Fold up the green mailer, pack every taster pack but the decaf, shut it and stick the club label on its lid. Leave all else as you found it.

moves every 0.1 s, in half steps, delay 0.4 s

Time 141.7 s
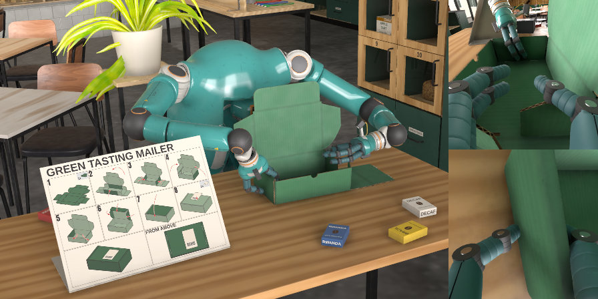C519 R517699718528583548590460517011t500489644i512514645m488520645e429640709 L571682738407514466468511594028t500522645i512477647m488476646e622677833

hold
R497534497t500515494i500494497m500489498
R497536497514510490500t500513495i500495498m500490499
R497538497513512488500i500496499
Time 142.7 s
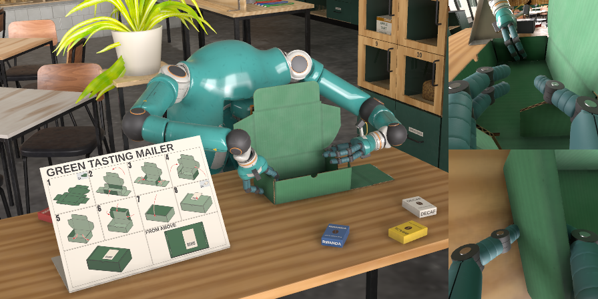C519 R517699718530582548589458515014t500488644i512516646m488523645e428641709 L571682738407514466468511594028t500522645i512477647m488476646e622677833

R497540497512510492500
hold
hold
R497538497513508494500t500516494i500491497m500484497
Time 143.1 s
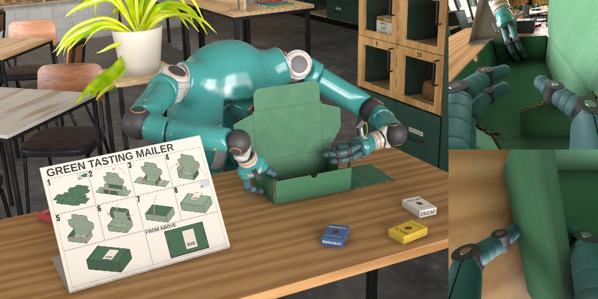C519 R517699718531582548589457515015t500488644i512517646m488524646e428640709 L571682738407514466468511594028t500522645i512477647m488476646e622677833

R497536497511508497500t500521491i500486495m500479495
Rt500521490
R497534497511508497500i500488495m500481495
L499512498
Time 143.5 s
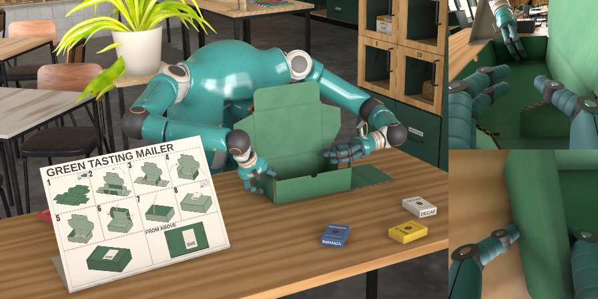C519 R517699718530582548590458515015t500488644i512517646m488524646e428640709 L571682738407514466468511594028t500522645i512477647m488476646e622677833

L499514498
R497536497 L498514501
R497536497512510490500 L498516501
R497536497512510492500 L498518501
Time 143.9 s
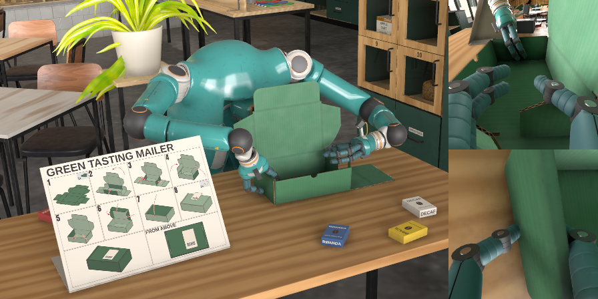C519 R517699718527583548590461517009t500489644i512512645m488518644e430639709 L571682738407514466468511594028t500522645i512477647m488476646e622677833

R497538497513508494500 L498520501
hold
R497538497514510490500 L498522501
hold
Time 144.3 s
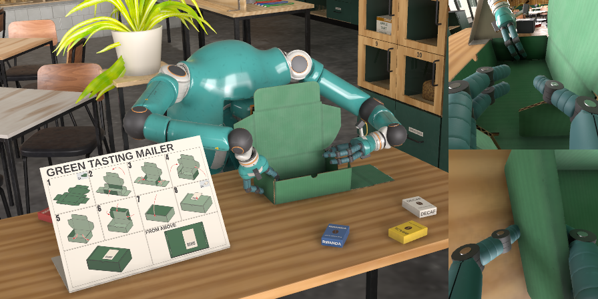C519 R517699718528583548590460517009t500489644i512512645m488518643e430639709 L571683738407514466468511594027t500521644i512477647m488476646e622677833

R497538497513510494500
hold
hold
R497526497511508495500t500519492i500493497m500488498
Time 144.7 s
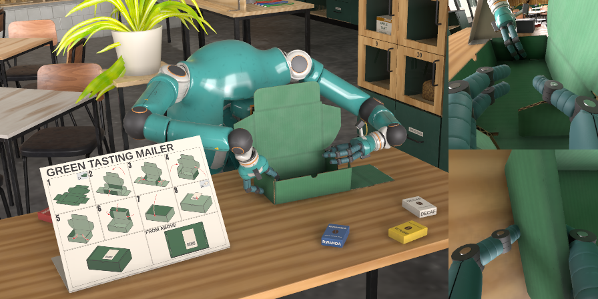C519 R517699718528583548590460517009t500489644i512512645m488518644e429640709 L571683739407514466468511594026t500520644i512477647m488476646e622677833

R497518497510508497500t500516494i500496498m500490499
R499510498509506502500t500513496i500497499m500493500
R499502498507502504500t500511496i500498499m500494500
R502498499504500507500t500510497i500498499m500496500 L499520502501500502500
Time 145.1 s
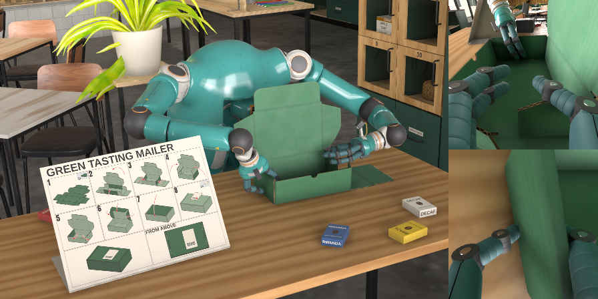C519 R517699718527584548591461517008t500489644i512512645m488517643e430639709 L571683739407514466468511594026t500520644i512477647m488476646e622677833

R504496499502496512500t500509497 L499520502503500503500
R506496500498494515500t500508497m500499501 L497518503505500503500
R506496500497494518500t500506497 L497516503505500503500
R506500500500496513500 L497516503506500505500
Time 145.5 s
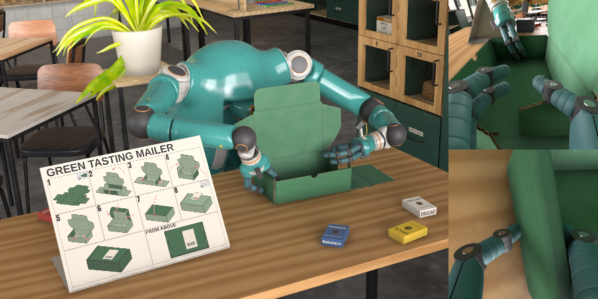C519 R516698718520586548593468519007t500490645i512514646m488515644e433638708 L571683738407515466467511594026t500520644i512477647m488477646e622677833

R506502500500496506500t500505498i500497499
Ri500498499 L498514501503500503500
R504500501 L498514501503500503500
Ri500499500
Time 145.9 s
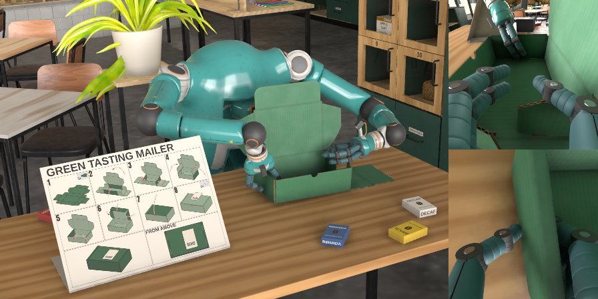C519 R516697718508588546595479523007t500491645i512514645m488515646e440636707 L570683739407515466467508594026t500521644i512477647m488477646e622676834

hold
Rt500505498
Ri500498499
Lt500500501i500502500m500502500
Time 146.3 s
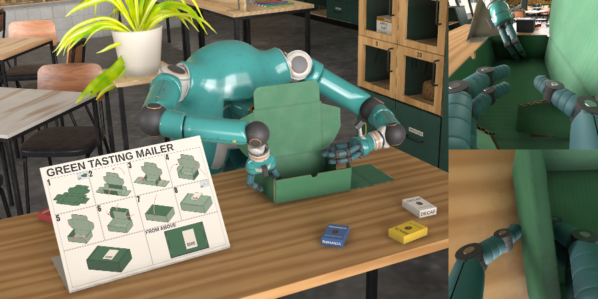C519 R516697718507588546595480524007t500491645i512515645m488515646e440636707 L570683739407515466467507594027t500521644i512477647m488477646e622676834

L500516500t500496500i500505499m500505500
L500516500501500502500t500496499m500504499
Ri500499500 L502516499t500499499i500503499
L502516499501502502500t500502500i500500499m500499500
L501516498501502502500t500504501i500499500
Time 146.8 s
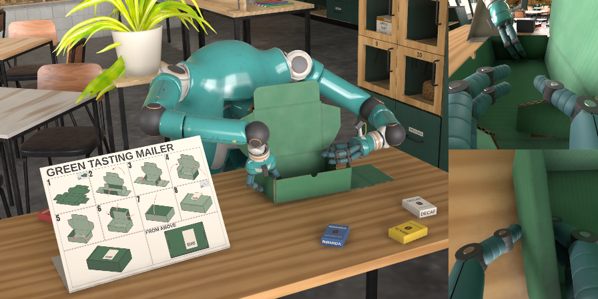C519 R516697718507588546595480524007t500491645i512515645m488515646e440636707 L570683739407515466467507594024t500520645i512479647m488479646e622677834

Ri500498499 Li500498501m500497501
Rm500500499 L500516500501500502500
Lt500503501
Li500499500
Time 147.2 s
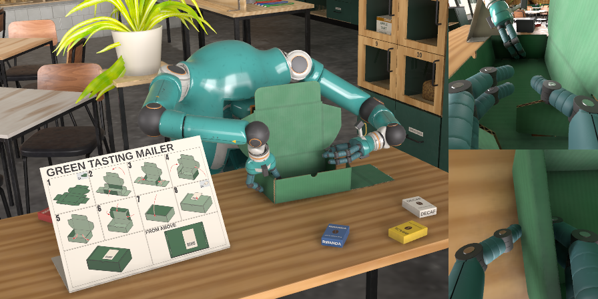C519 R516697718507588546595480524007t500491645i512515646m488515646e440636707 L570683739407515466467508594019t500518644i512481645m488482646e622677833

Ri500499500
Rt500507497i500498499m500499500 Lt500503501
R502500499502504491500t500512494i500493498m500494499
R499500498506508484500t500515492i500490496m500492497
R498500499508510479500t500515492m500492497
R499500498508510479500t500515493i500489496m500491497
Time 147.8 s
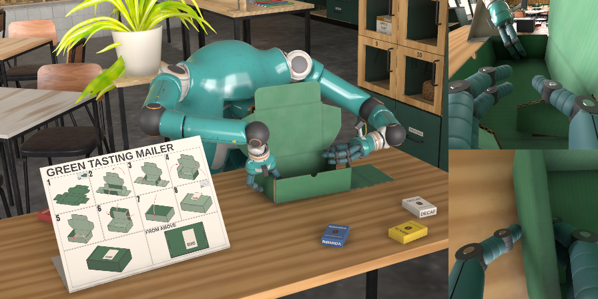C519 R516698718507588546595480524007t500491645i512515645m488515645e440636707 L570683739407515466467508594022t500519644i512479646m488481646e622677833

R499500496506510479500t500516492i500490496e461504508 Lm500498500
R499500496507510481500i500492497m500492498
R498506494508510485500t500519491m500493498
R498514494507508488500
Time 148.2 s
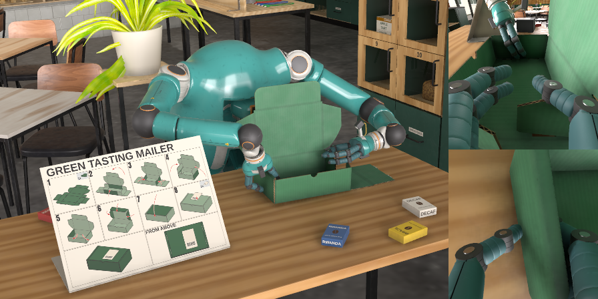C519 R516698718519585549593469519006t500491645i512514645m488514645e433639708 L570683739407515466467508594023t500520645i512479646m488481646e622677833

R498520494505508490500
R498526494
R496530495508508491500
R496532495
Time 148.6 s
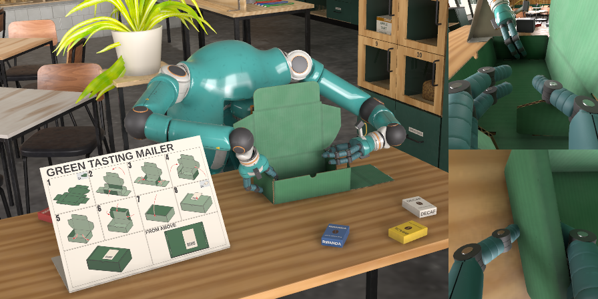C519 R516698718527582550591461515008t500488646i512512645m488515644e430639709 L570683739407515466467508594023t500520645i512479646m488479646e622677833

hold
R498532494507508496500
hold
R498532494510510493500
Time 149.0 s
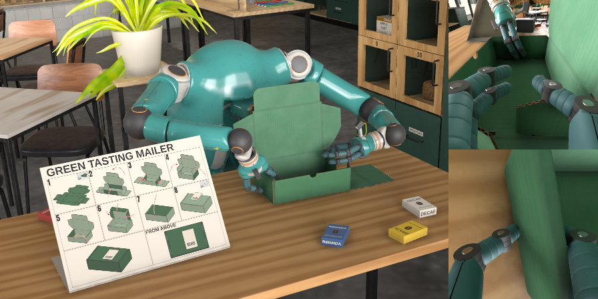C519 R516698718528582549590460516009t500489645i512512645m488518645e429640709 L570683739407515466467508594023t500519645i512479646m488479646e622677833

R498530494510510491500
hold
hold
R497530497513508494500t500517493i500494498
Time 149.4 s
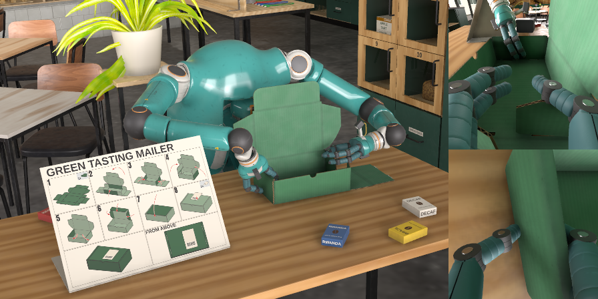C519 R516698718527583549591461516009t500489645i512513645m488518645e429640709 L570683739407515466467508594023t500519645i512479646m488479646e622677833

R495530497515508495500t500515494i500495498m500490498
R493532498517510495500
R492532500519510494500t500514494i500496498
R490532501520510498500t500514495m500490499
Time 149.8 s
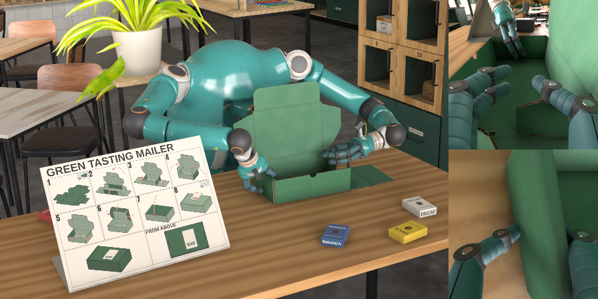C519 R516698718528583549590460516009t500489645i512513645m488518645e429640709 L570683739407515466467508594023t500519645i512479646m488479646e622677833

R489534503519508501500
R489534503521508500500t500513495 L499516498
R487534504522510497500i500496498m500489498
R487536504520510498500
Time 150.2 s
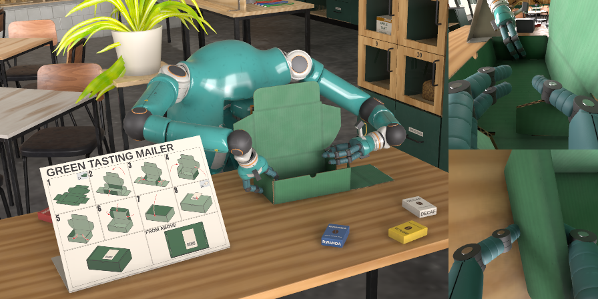C519 R516698718528581552590460514011t500489645i512513645m488520645e430640709 L570683739407515466467508594023t500519645i512479646m488479646e622677833

R487536504519508501500
hold
R487536504520510498500
hold
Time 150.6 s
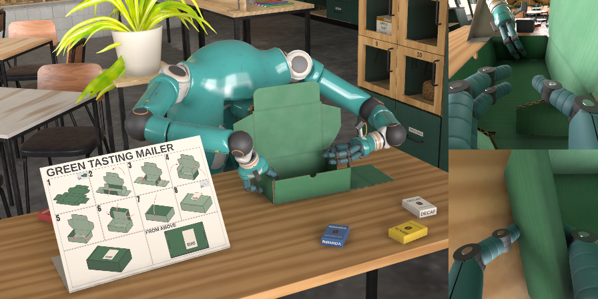C519 R516698718528580553591460513013t500489645i512514645m488522646e430641709 L570683739407515466467508594023t500519645i512479646m488479646e622677833

R487536504520510498500
hold
hold
R489534505t500511496i500496499m500488499
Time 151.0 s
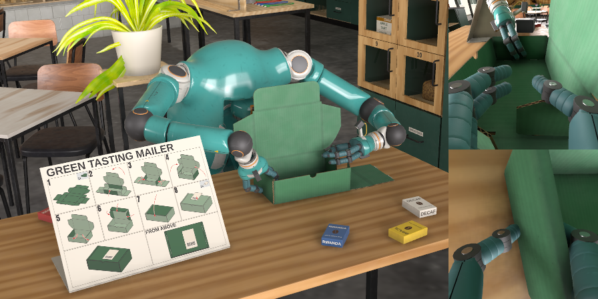C519 R516698718528580553591460513013t500489645i512515645m488523645e430641709 L570683739407515466467508594023t500519645i512479646m488479646e622677833

R491534505522510497500i500497499m500489499
R493534506524510497500t500510497
R495536506524512497500t500510497i500497499m500489499
R498536507
R498538507523510499500
R498538507525510499500t500511497m500489499
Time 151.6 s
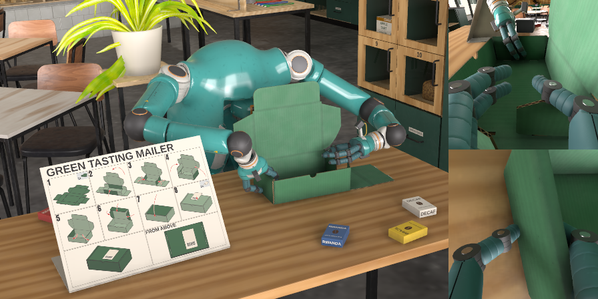C519 R516698718528579554590459513015t500488645i512516646m488524646e430641709 L570683739407515466467508594023t500519645i512479646m488479646e622677833

R498540507
Rt500511497i500497499
R498542509521508502500
R498542509523508501500
